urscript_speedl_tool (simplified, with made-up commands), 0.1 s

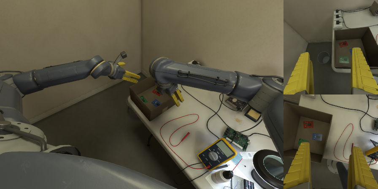R 143 522 428, 28 93 25, 69 -1 -72, 110. L -65 500 586, 56 61 56, 67 8 -74, 110. Camera 740, 0 77 64, 100 0 0

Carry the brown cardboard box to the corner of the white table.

halt
